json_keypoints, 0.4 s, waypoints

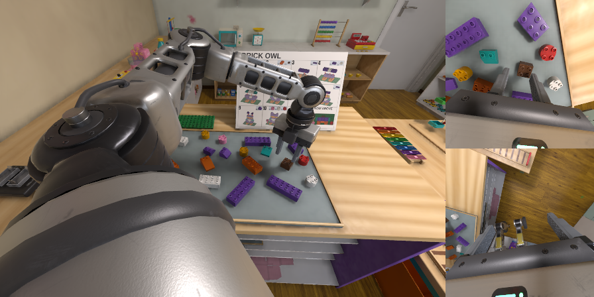R 495 -220 340, 0 0 -100, 0 -100 0, 110. L 456 315 58, 0 0 -100, 35 -94 0, 44. Base. Head 60 43. Camera 81 72 453, 36 63 -68, 87 -50 0
{"right": {"points": [495.4, -219.9, 459.7, 495.5, -154.9, 339.8, 495.5, -284.9, 339.7]}, "left": {"points": [456.3, 314.2, 178.2, 467.4, 285.0, 58.1, 445.2, 344.5, 58.4]}, "base": [0.0, 0.0, 0.000], "head": [1.049, 0.750]}

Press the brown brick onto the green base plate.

{"right": {"points": [495.3, -220.0, 459.7, 495.3, -154.9, 339.8, 495.3, -284.9, 339.7]}, "left": {"points": [461.3, 303.6, 173.4, 472.6, 274.1, 53.4, 450.8, 333.8, 53.4]}}
